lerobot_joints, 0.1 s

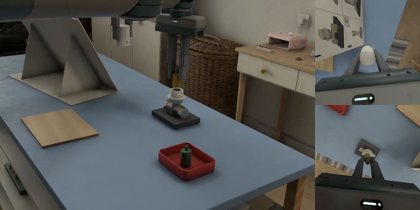R joints 87 -3 -85 42 84 -91 24, 766 28 138, 0 0 -100, -35 94 0, 22. L joints 91 35 -85 64 -92 96 138, 756 327 198, 0 0 -100, 94 33 0, 49. Torso joints 742. Camera 138 -801 457, 52 77 -37, 83 -55 3
{"right_j1.pos": 87.1, "right_j2.pos": -2.9, "right_j3.pos": -85.3, "right_j4.pos": 41.5, "right_j5.pos": 84.4, "right_j6.pos": -90.8, "right_j7.pos": 23.6, "right_grip.pos": 18, "left_j1.pos": 91.3, "left_j2.pos": 34.8, "left_j3.pos": -84.9, "left_j4.pos": 63.6, "left_j5.pos": -91.9, "left_j6.pos": 95.5, "left_j7.pos": 138.3, "left_grip.pos": 38, "t1.pos": 741.6}

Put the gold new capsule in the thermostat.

{"right_j1.pos": 85.5, "right_j2.pos": -3.1, "right_j3.pos": -85.5, "right_j4.pos": 40.9, "right_j5.pos": 83.4, "right_j6.pos": -89.4, "right_j7.pos": 23.2, "right_grip.pos": 0, "left_j1.pos": 91.3, "left_j2.pos": 34.8, "left_j3.pos": -84.9, "left_j4.pos": 63.7, "left_j5.pos": -91.9, "left_j6.pos": 95.6, "left_j7.pos": 138.4, "left_grip.pos": 31, "t1.pos": 741.7}
